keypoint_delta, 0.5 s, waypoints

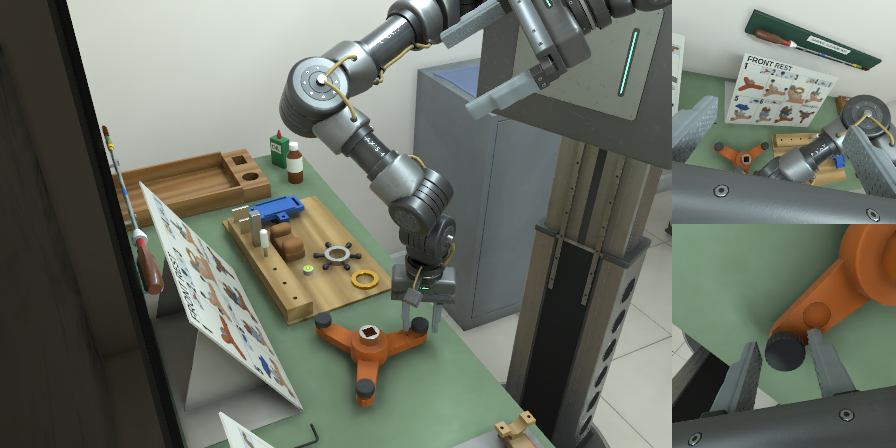R 139 797 847, 0 100 0, -99 0 12, 41. L 141 252 679, -82 56 10, -12 -34 93, 110. Base. Camera 843, -1 56 83, 100 2 0

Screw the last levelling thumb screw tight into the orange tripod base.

R501500501469500560527500440 L500500500 B500500500
